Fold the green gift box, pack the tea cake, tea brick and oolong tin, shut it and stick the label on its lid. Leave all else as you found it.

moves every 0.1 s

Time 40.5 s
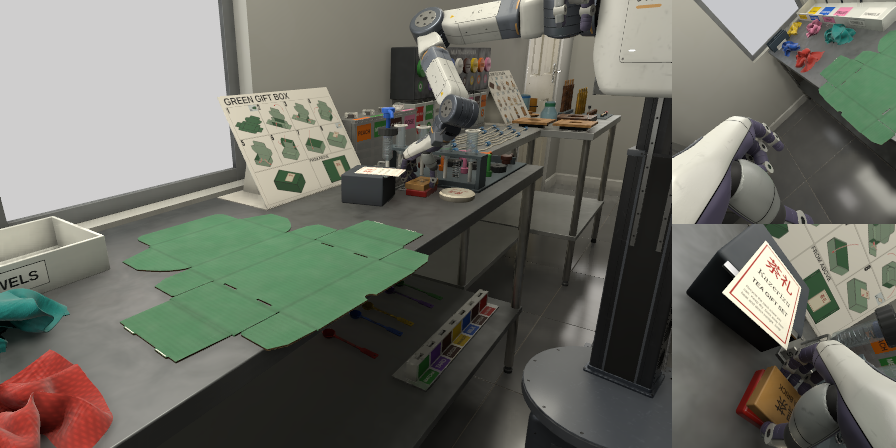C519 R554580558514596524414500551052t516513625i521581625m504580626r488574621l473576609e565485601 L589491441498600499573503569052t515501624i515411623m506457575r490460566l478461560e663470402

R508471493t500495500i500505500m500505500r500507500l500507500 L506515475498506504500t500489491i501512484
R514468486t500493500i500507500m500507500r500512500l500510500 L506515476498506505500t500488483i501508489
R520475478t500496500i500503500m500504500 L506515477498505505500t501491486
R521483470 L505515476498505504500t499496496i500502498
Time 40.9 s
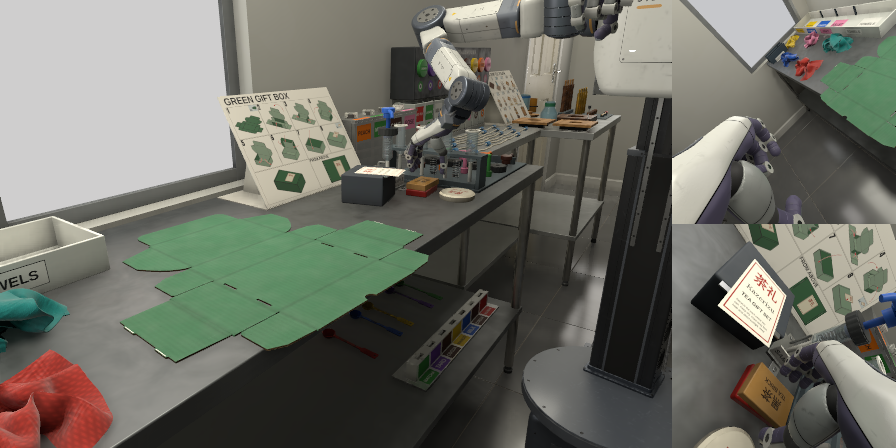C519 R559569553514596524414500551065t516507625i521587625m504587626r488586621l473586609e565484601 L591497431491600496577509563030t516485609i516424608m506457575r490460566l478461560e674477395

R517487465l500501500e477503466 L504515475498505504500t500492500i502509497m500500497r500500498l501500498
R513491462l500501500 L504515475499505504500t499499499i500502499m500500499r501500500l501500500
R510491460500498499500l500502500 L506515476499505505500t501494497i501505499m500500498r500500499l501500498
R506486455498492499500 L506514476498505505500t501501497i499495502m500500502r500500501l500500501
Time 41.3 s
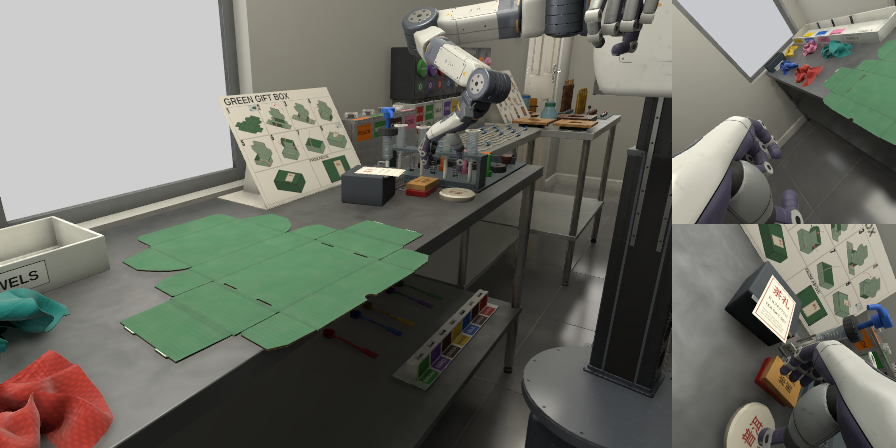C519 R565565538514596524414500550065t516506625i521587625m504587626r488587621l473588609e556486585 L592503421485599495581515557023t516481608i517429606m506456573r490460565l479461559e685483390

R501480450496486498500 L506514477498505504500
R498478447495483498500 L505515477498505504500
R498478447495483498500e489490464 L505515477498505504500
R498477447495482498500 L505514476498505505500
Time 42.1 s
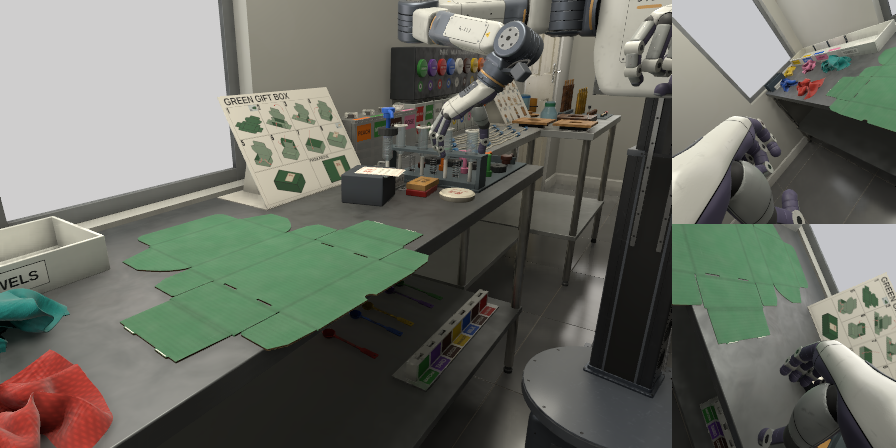C519 R564547495509598518400508505065t516506625i521587625m504587626r488587621l473589609e549480558 L597515401472596492586528543026t517481606i516425608m506456575r490460566l479461560e708492387

R498479447495482498500 L505514476498505505500
R497482445495482498500 L505515476498505505500
R497488444495482498500 L505515476498505504500
R498494443495481498500 L505515476498505504500
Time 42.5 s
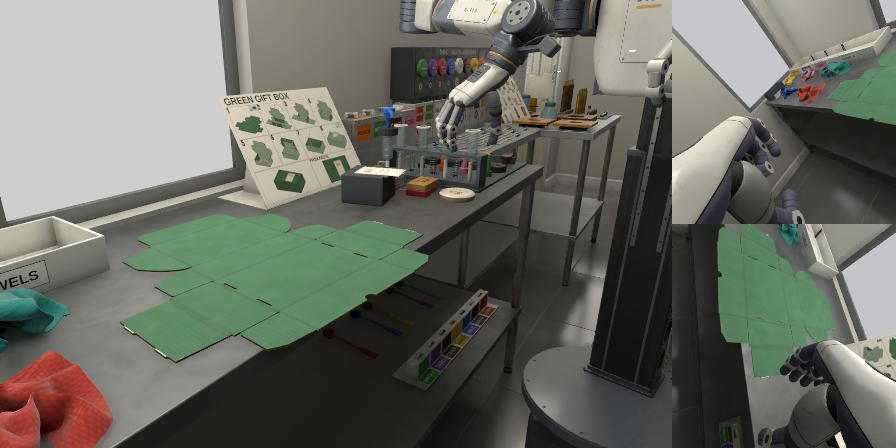C519 R564539472508599514403511479065t516506625i521587625m504587626r488587621l473589609e548477546 L598520392466594492587535536026t517481606i516425608m506456575r490460566l479461560e717495387

R497498443494481498500e503498471 L505515476498505505500
R497501443494480497500 L505515476498506505500
R497501442494480498500 L505515476498506504500
R498501442494481498500 L505515476498505504500
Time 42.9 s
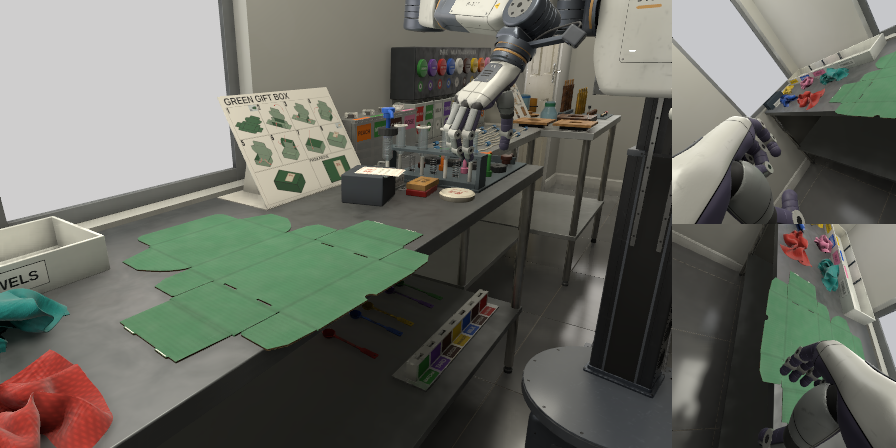C519 R563539449508599509413512452065t516506625i521587625m504587626r488587621l473589609e550477534 L600526382460591492587541527026t517481606i516425608m506456575r490460566l479461560e724496388

R498501443494481498500 L505515477499505505500
R497501443494481498500e508504470 L506515476499505505500
R497501443494481498500 L506515476498505504500
R497501443494481498500 L505514476498505504500
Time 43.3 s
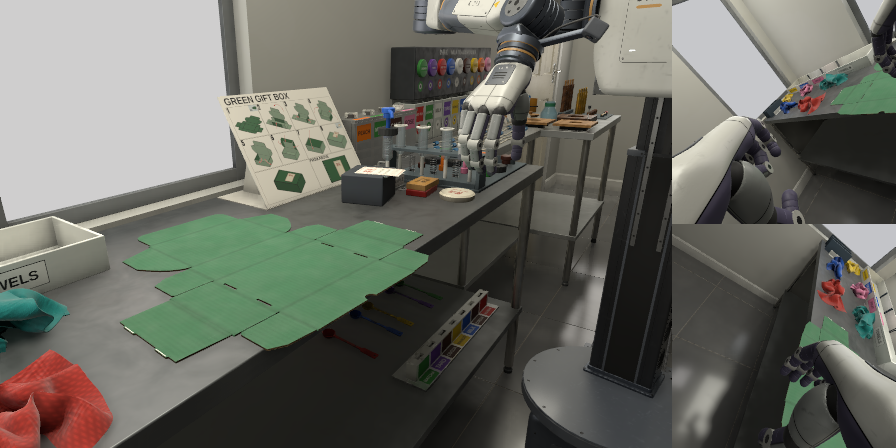C519 R562538425509599504429510430065t516506625i521587625m504587626r488587621l473589609e554479521 L602532372454588493586547520026t517481606i516425608m506456575r490460566l479461560e727496389

R497502444495481498500 L505515476498505504500
R496502445495482498500 L505514476498505504500
R497502447495482498500 L505513477498505504500
R497502448495483498500 L504513478498505504500
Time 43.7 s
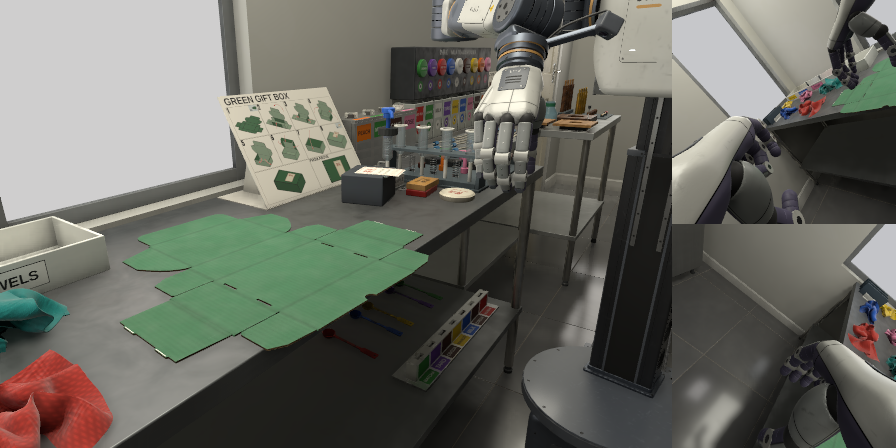C519 R561539402512599501451507413065t516506625i521587625m504587626r488587621l473589609e561483506 L604538363449586494585552513026t517481606i516425608m506456575r490460566l479461560e727497389

R497501448495483498500 L504513479498505504500
R498502462496488498500 L503510485498503504500
R499503483497494499500 L502505493
Rt499500500
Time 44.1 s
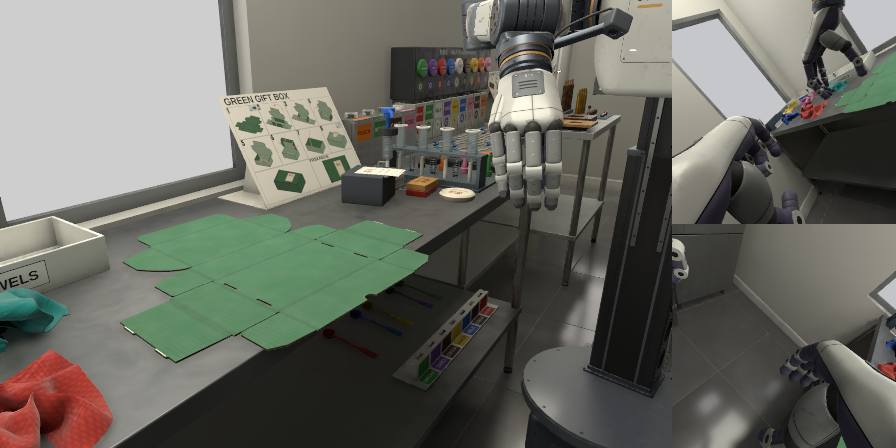C519 R561539387514599499467504406065t516506625i521587625m504587626r488587621l473589609e572487493 L605542356444583495582556508026t517481606i516425608m506456575r490460566l479461560e726507392

hold
R499500501
hold
hold
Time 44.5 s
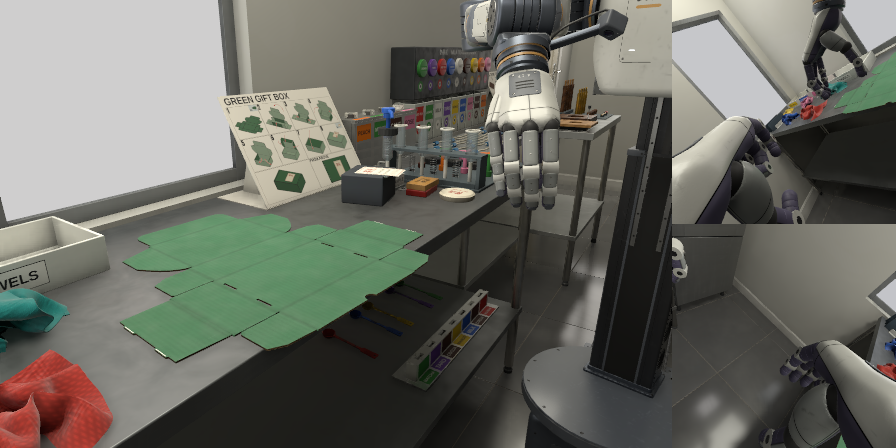C519 R561539387514599498467503406065t515506625i521587625m504587626r488587621l473589609e571488493 L605542357444583494582556508026t517481606i516425608m506456575r490460566l479461560e726507392

hold
hold
hold
L500500501
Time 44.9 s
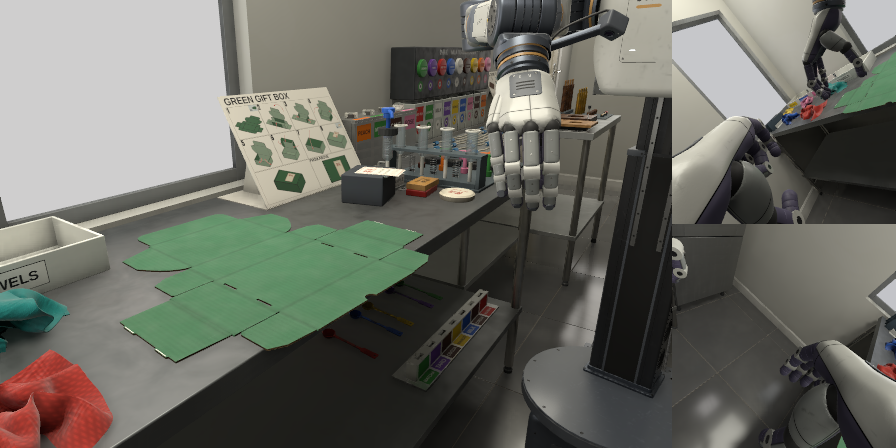C519 R561539387514599498467503406065t515506625i521587625m504587626r488587621l473589609e571488493 L605542357444583494582556508026t517481606i516425608m506456575r490460566l479461560e726507392

L500500500
hold
hold
hold
B500500498
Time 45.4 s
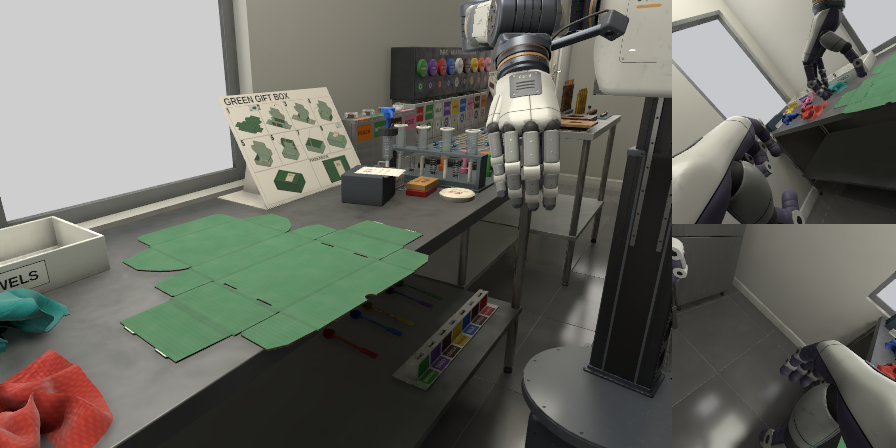C519 R561539387514599498467503406065t515506625i521587625m504587626r488587621l473589609e571488493 L605542357444583494582556508026t517481606i516425608m506456575r490460566l479461560e726507392

B500500491
B501500478
B502500464
B502500451
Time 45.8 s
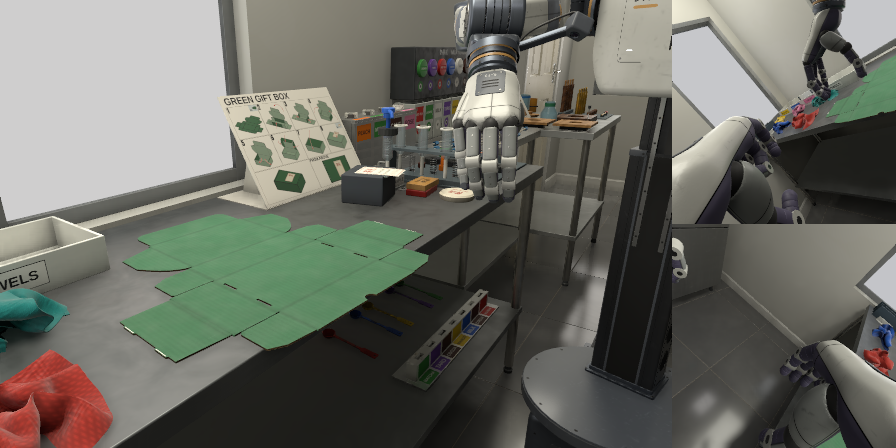C519 R550539397514599497459503409065t515506625i521587625m504587626r488587621l473589609e569488500 L592542363444583499583556502026t517481606i516425608m506456575r490460566l479461560e718507389

B502501441
B502501434
B502500430
B502501426
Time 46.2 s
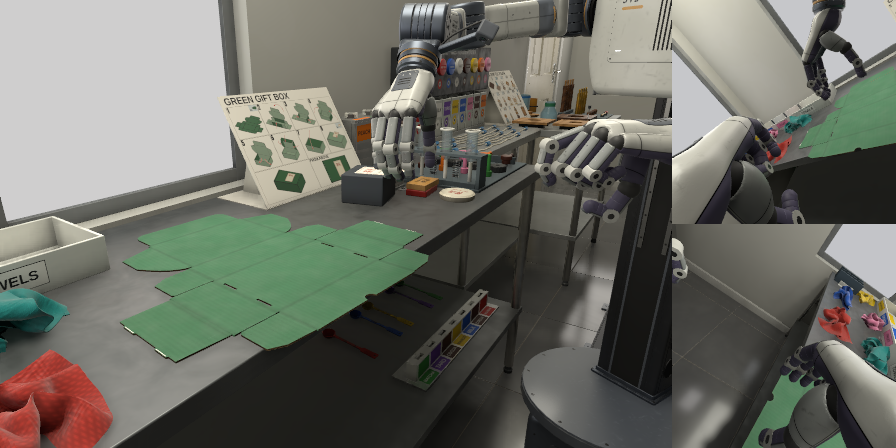C519 R527539426513599494441503419065t515506625i521587625m504587626r488587621l473589609e567488522 L561542385445583511581556485026t517481606i516425608m506456575r490460566l479461560e691507385

B503501427
B503501431
B502501438
B501501447
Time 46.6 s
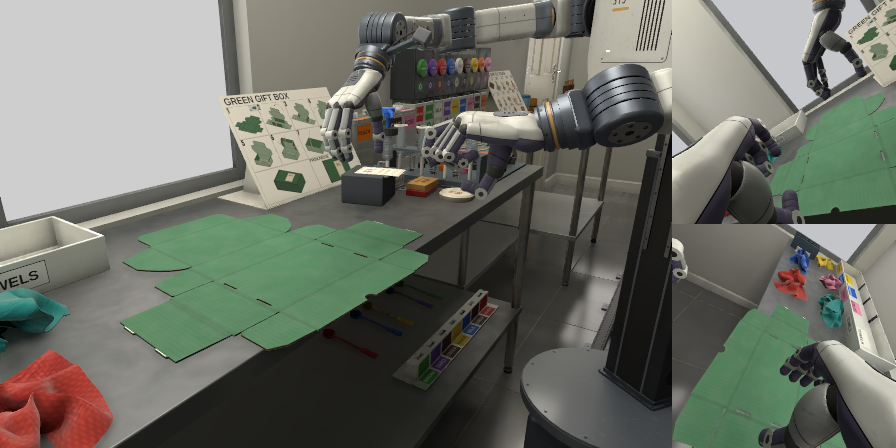C519 R509539460512599491426503433065t515506625i521587625m504587626r488587621l473589609e568488546 L534542412448583521577556468026t517481606i516425608m506456575r490460566l479461560e661507386

L501499500500500500500 B501501458
B501500471
B501500485
hold
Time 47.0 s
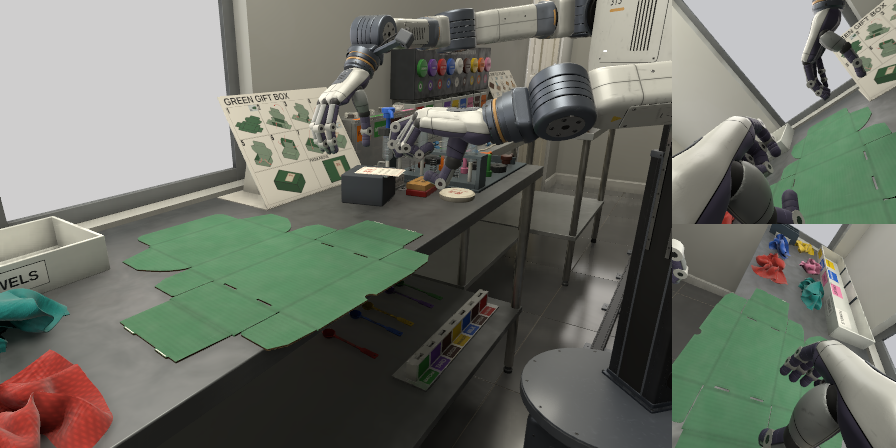C519 R505539473511599490421503438065t515506625i521587625m504587626r488587621l473589609e571488557 L526542424450583525574556462026t517481606i516425608m506456575r490460566l479461560e647507388

hold
hold
hold
L500500501
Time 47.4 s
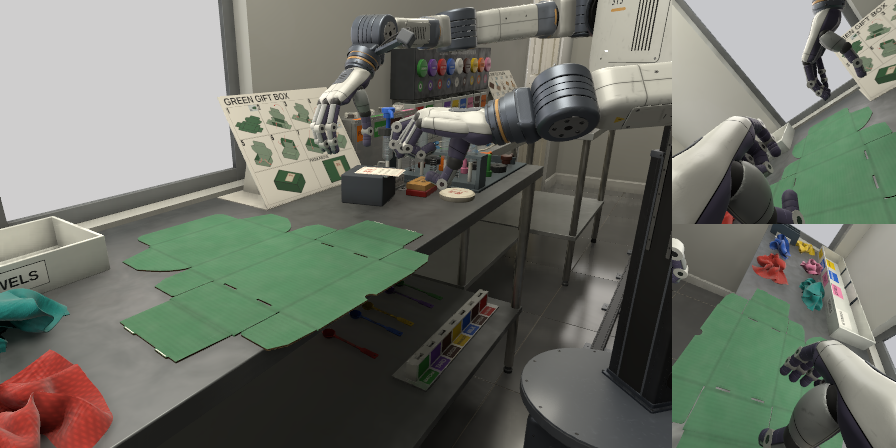C519 R505539472511599490422503438065t515506625i521587625m504587626r488587621l473589609e571488556 L527542423450583525574556463026t517481606i516425608m506456575r490460566l479461560e648507388

hold
hold
hold
hold
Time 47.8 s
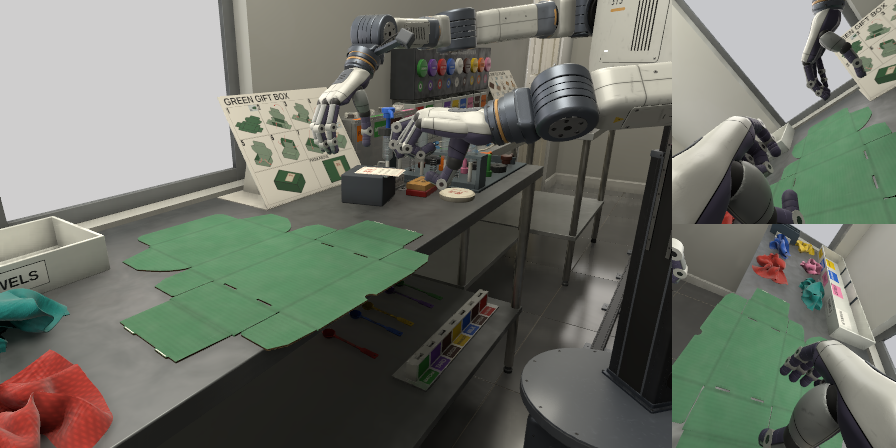C519 R505539472511599490421503438065t515506625i521587625m504587626r488587621l473589609e571488557 L527542423450583525574556463026t517481606i516425608m506456575r490460566l479461560e648507388

R500504500e500504500 L500504500e500504500
R500511500e500511500 L500511500e500511500
R500520500e500519500 L500520500e500519500
R500526500e500524500 L499526500e500525501
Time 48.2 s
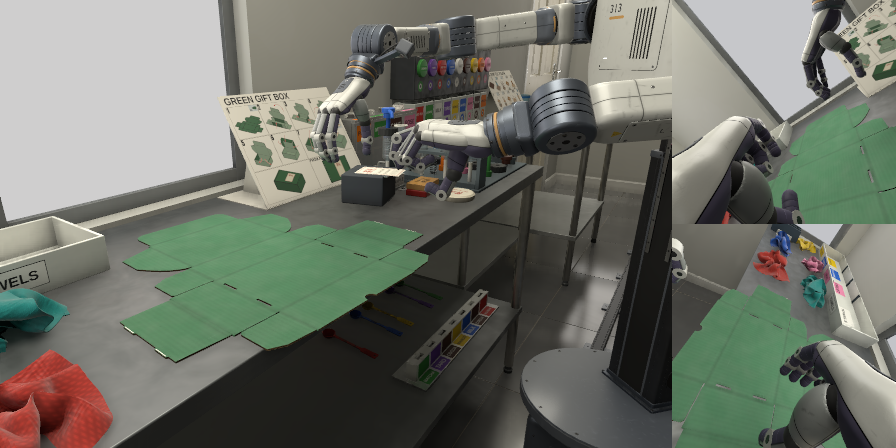C519 R505545473511599490421503438065t515506625i521587625m504587626r488587621l473589609e571492557 L527547423450583525574556463026t517481606i516425608m506456575r490460566l479461560e648511388

R499529500e501527499 L499529500e499527502
R499526500e500524499 L499525501e500524501
R500523500e500523500 L500523501e500523500
R500522501e500523501 L500522501e500523500
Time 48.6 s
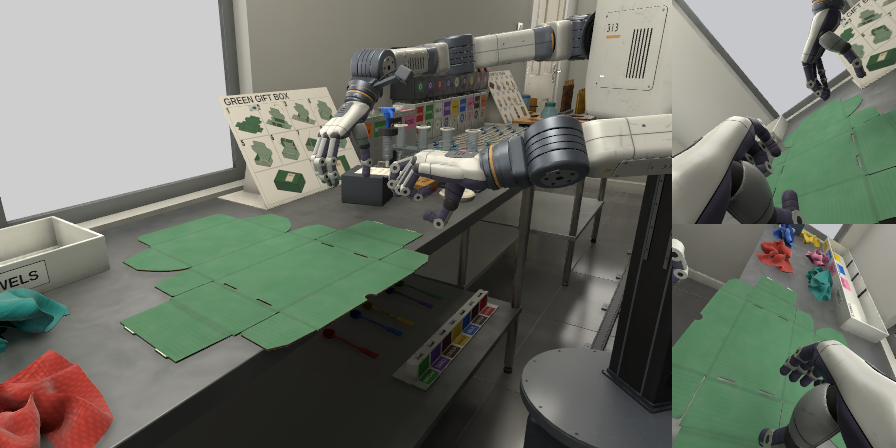C519 R505555473511599490422503438065t515506625i521587625m504587626r488587621l473589609e571502556 L527558423450583525574556463026t517481606i516425608m506456575r490460566l479461560e647521389

R500522501e500522500 L500521500e500522500
R500521500e500520500 L500520500e500520500
R500519500e500519500 L500519500e500519500
R500516500e500518500 L500517500e500518499
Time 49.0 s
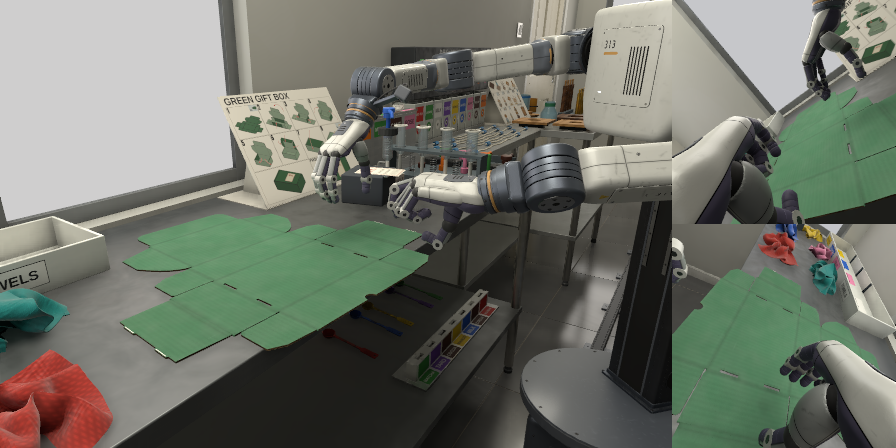C519 R505564473511599490421503438065t515506625i521587625m504587626r488587621l473589609e571510556 L526566423450583525574556463026t517481606i516425608m506456575r490460566l479461560e647530389

R500511500e499515501 L500512500e500514498
hold
hold
hold
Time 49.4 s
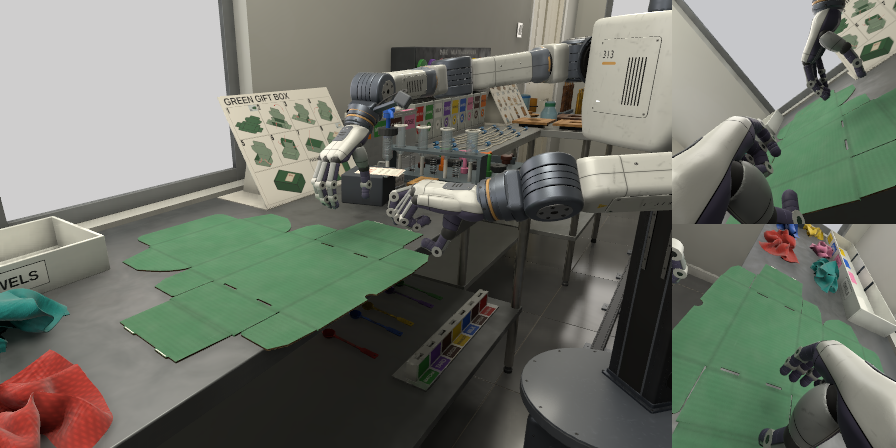C519 R505565473511599490421503438065t515506625i521587625m504587626r488587621l473589609e571514557 L526568423450583525574556463026t517481606i516425608m506456575r490460566l479461560e647533388

hold
hold
R500520504500501500500t500495500i500505500m500506500r500506500l500505498 L498515503500501500500
R500539509t500483499i500517500m500518500r500514500l500511496 L496528507
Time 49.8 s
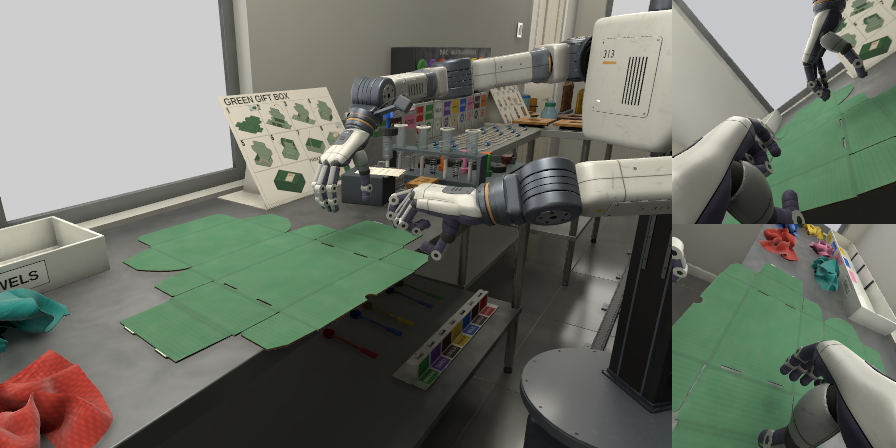C519 R505570474511599490421503439072t515503625i521591626m504591626r488591621l473591609e571515557 L526571424450583525574556462026t517481606i516425608m506456575r490460566l479461560e647535389

R500552510500502500500t500482499i500517499m500518500r500517500l499515493 L494538509500501500500
R499548506r500512500 L493537508500501500500
R500535502i500503499 L495537506
R500520500r500502500 L497534504
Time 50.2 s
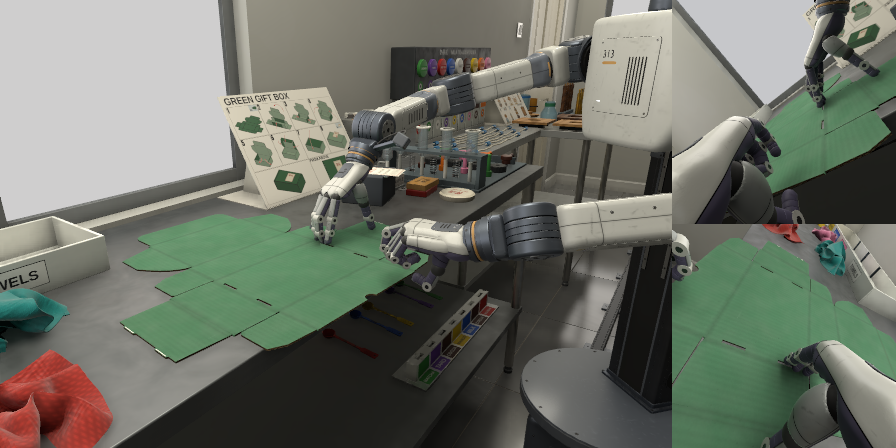C519 R505584476509599489420501440096t515488623i521605624m504604625r488606621l472605602e573524557 L524586427451583526573556461026t517481606i516425608m506456575r490460566l479461560e644545395

R501519501 L498523502
R500522501m500503500r500501500 L497511501500500500500
R501522501m499503501
Rm499504501
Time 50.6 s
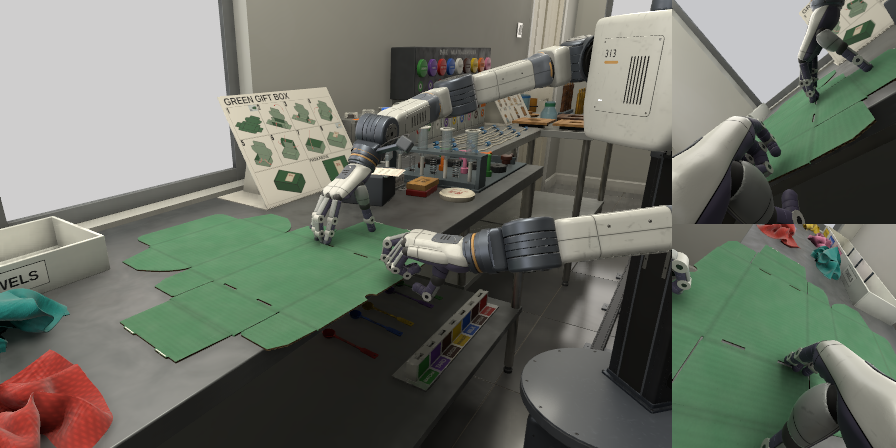C519 R505585476506599487420497440096t515487623i521606624m505604625r488605621l472605602e573526558 L524589428450583526573556461026t517481606i516425608m506456575r490460566l479461560e644550399

Rm498505501r499503500 L496504498
hold
Rt501502501m498507501
hold
Rm498508501
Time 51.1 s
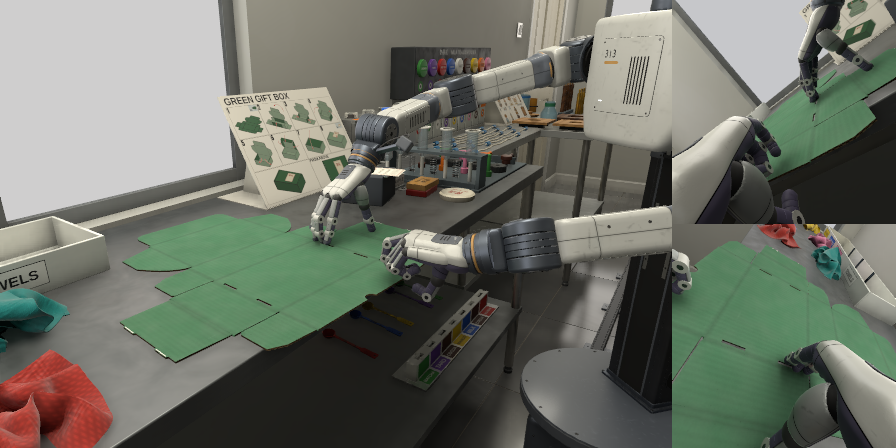C519 R505585475506599487420497440096t515487623i521606624m504603624r487608621l472605602e573526558 L524589428450583526573556461026t517481606i516425608m506456575r490460566l479461560e644550398

Rt501502501m498508501r500499500 L495505498
Rm498509501 L494506497
Rt501503501r500499501 L494506497
Rm498510501r500499501
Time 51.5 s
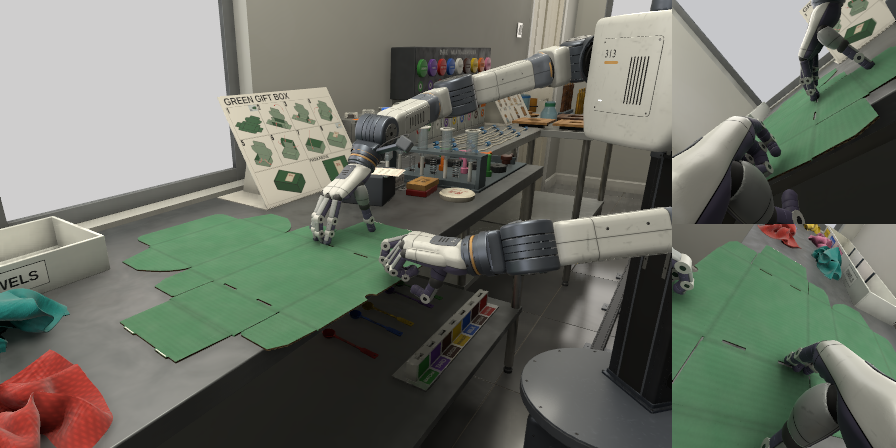C519 R505585475506599487420497440096t515487623i521606624m504604624r487608621l472605602e573526558 L524590427450583526573556461026t517481606i516425608m506456575r490460566l479461560e643550399

Rm498510501r500498501
Rm498511501
Rr500498500
Rm498511500 L495504499
Rt502503501r500498500 L490504503e493497502
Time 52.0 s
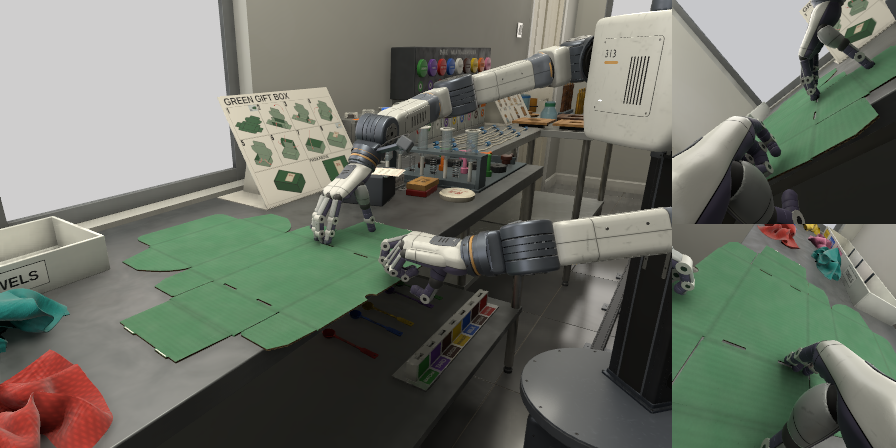C519 R505585475506599487420497440096t515488623i521606624m504605626r487607622l472605602e573526558 L524590428450583526573556461026t517481606i516425608m506456575r490460566l479461560e643550399

Rm498512500r500499500 L485504508
Rr500500499 L481504512
Rm498512499r500501500 L481504512
L486501508
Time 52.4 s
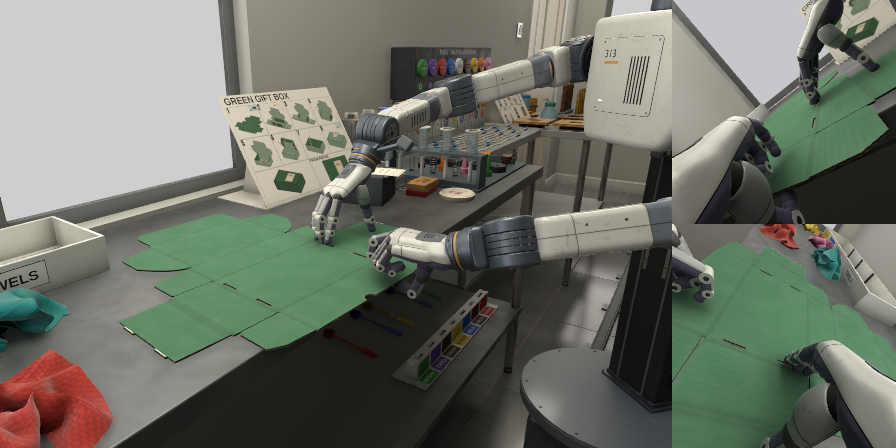C519 R505585476506599487420497440096t515488623i521606624m504605626r487606621l472605602e573526559 L518590432450583526573556461026t517481606i516425608m506456575r490460566l479461560e637550403

Rm497512498 L492497502
Rm497513498 L494493500499500497500
L494491500498500495500
L493488500496500493500
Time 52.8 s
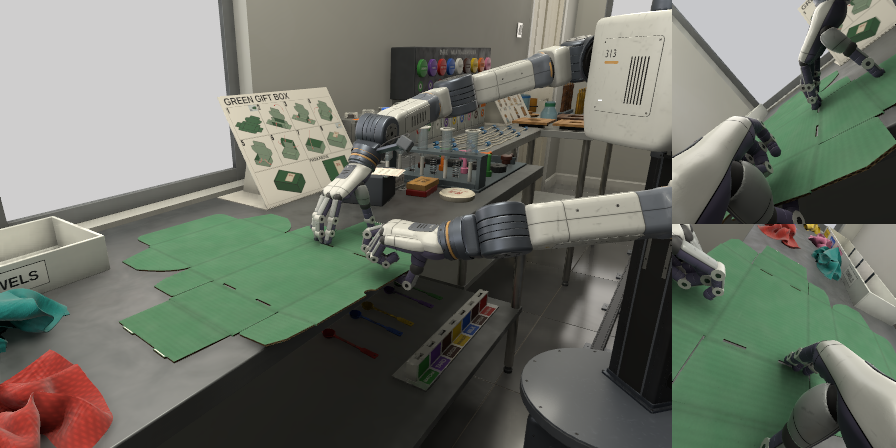C519 R505585475506599487420497440096t515488623i521606624m504606626r487607622l472605602e573526558 L517586433453585525575553460027t516482607i516425608m506456575r490460566l479461560e635545401

Rt501502500 L492486502496500491500t500499500
Rm497513498 L489483505496500490500e482461494
Rt501501500 L486483507496500490500t500498499
L483483509495500491500
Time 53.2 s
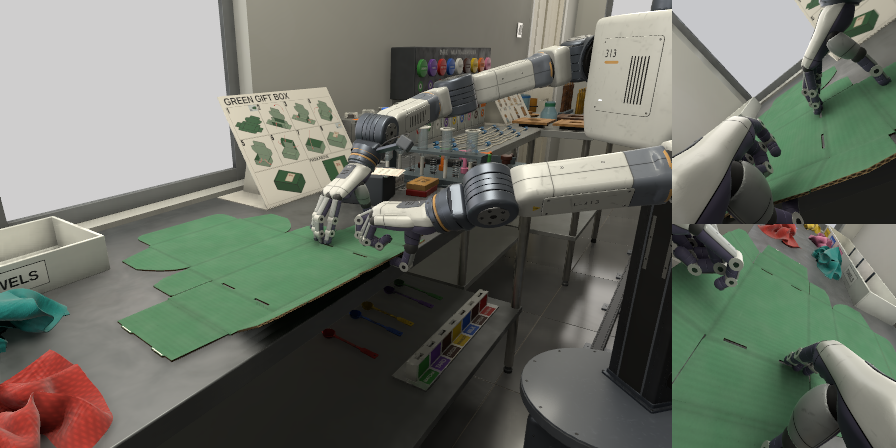C519 R505585475506599487420497440096t515488623i521606624m504606626r487607622l472605602e573526558 L515580435463591520580542457028t516483608i516425608m506456575r490460566l479461560e629532399

Rm498513498 L481486511496500492500t501497498
Rt501502501 L478488512
L476491511
Rt500502500 L473493511501500501500t501497498
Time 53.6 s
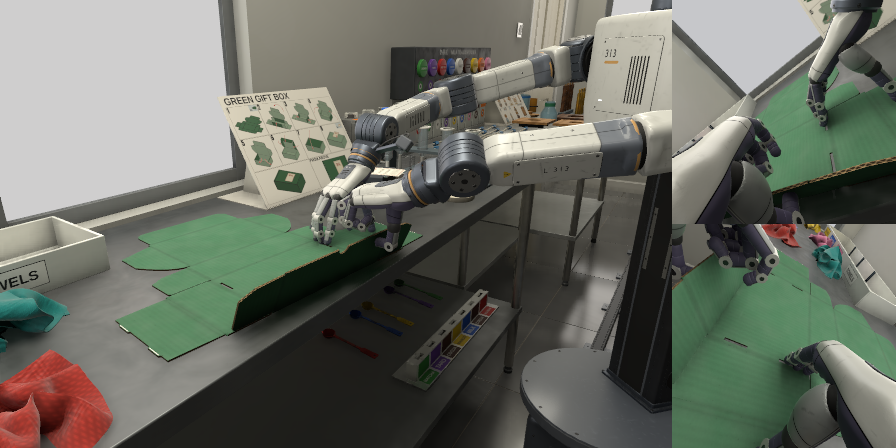C519 R505585475507599488420498440096t517490623i521606624m504607625r487608621l472605602e573526558 L508574439469594516583535456027t516482607i516425608m506456575r490460566l479461560e620526404

Rm498512498 L471496511502500504500t500497497
Rt498502500r500498500 L470501512504500507500
L470507511505500508500t500498498
Rm499509499 L472513509504500507500
